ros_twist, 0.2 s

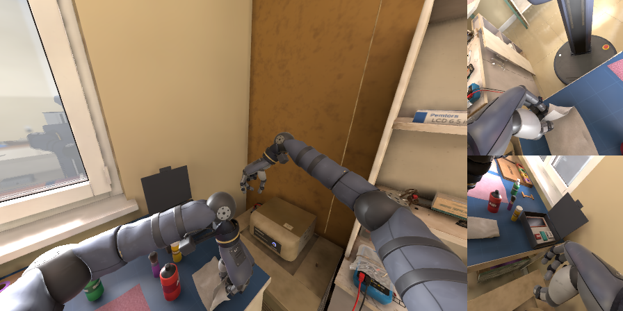R 655 -201 971, 0 0 -100, 31 95 0, 28, tips 15 20 124, 21 78 125, 5 48 120, -10 38 59, -21 37 54. L 423 -57 844, 29 20 -93, 76 54 36, 0, tips 15 -36 125, 21 -50 122, 5 -49 120, -10 -38 58, -21 -38 54. Base. Camera 142 -19 1303, 93 -19 -33, -20 -98 0

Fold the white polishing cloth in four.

right_twist: {linear: {x: 0.000, y: 0.000, z: 0.000}, angular: {x: 0.00, y: 0.00, z: 0.00}}
right_gripper: {position: 0.028}
right_thumb: {thumb_x: 0.000, thumb_y: 0.000, thumb_z: 0.000}
right_index: {index_x: 0.000, index_y: 0.000, index_z: 0.000}
right_middle: {middle_x: 0.000, middle_y: 0.000, middle_z: 0.000}
right_ring: {ring_x: 0.000, ring_y: 0.000, ring_z: 0.000}
right_little: {little_x: 0.000, little_y: 0.000, little_z: 0.000}
left_twist: {linear: {x: 0.044, y: 0.024, z: -0.003}, angular: {x: -0.17, y: 0.26, z: -0.04}}
left_gripper: {position: 0.000}
left_thumb: {thumb_x: 0.000, thumb_y: 0.000, thumb_z: 0.000}
left_index: {index_x: 0.000, index_y: 0.000, index_z: 0.000}
left_middle: {middle_x: 0.000, middle_y: 0.000, middle_z: 0.000}
left_ring: {ring_x: 0.000, ring_y: 0.000, ring_z: 0.000}
left_little: {little_x: 0.000, little_y: 0.000, little_z: 0.000}
cmd_vel: {linear: {x: 0.000, y: 0.000}, angular: {z: 0.00}}
